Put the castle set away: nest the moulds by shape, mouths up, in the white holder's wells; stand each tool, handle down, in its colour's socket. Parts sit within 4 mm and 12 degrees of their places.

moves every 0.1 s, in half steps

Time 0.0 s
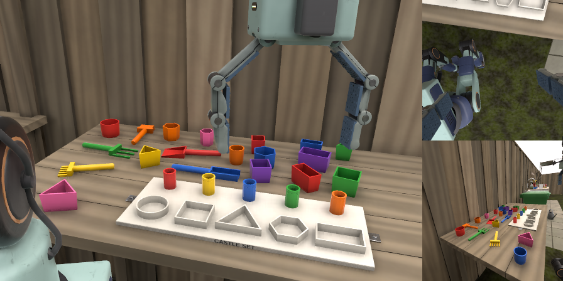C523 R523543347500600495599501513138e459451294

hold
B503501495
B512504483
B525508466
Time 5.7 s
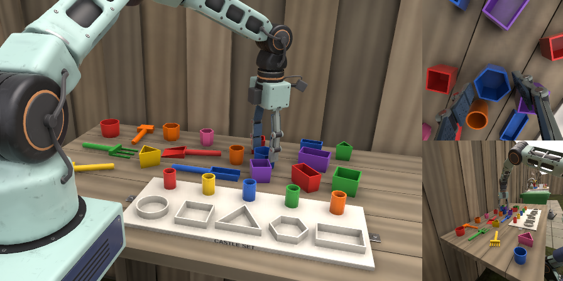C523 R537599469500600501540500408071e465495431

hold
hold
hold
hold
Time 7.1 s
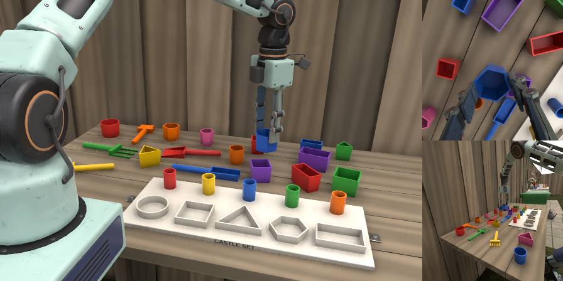C523 R537585466500600501543501410053e462488428

R501446419498488501500
R501468402498484501500
R500484394498484501500
R501494390498484501500e497458457
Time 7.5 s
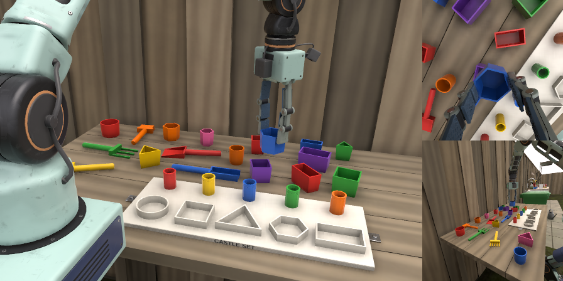C523 R537576446501600501552500415053e460475417

R503498389498484501500e499462459
R501500390498484501500e503464458
R501500390498484501500e506466455
R501502390498484501500e508470454
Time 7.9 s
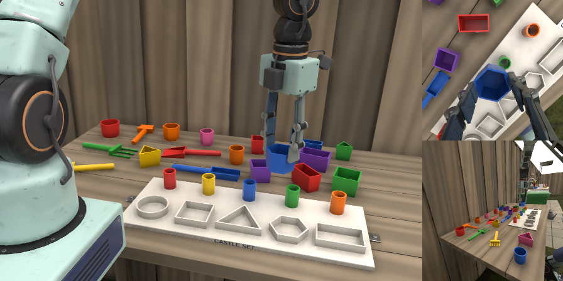C523 R538576419500600501564500423053e460467407

R501502390498484501500e510472454
R501504396500486500500e511478458
R502508406500490500500e513484465
R500516432e515494479
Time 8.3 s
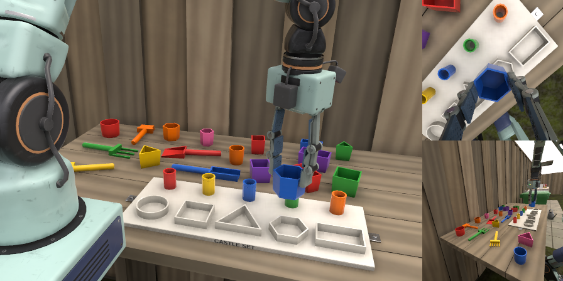C523 R538578398500600501570500429053e463461398

R501522458498498501500e515500494
R502516483
R501504496
hold
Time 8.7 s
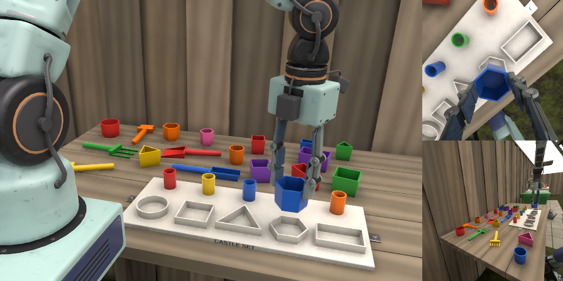C523 R538580394500600500571500429053e465462397

hold
R500518500
R501536498
R501548498500502500500
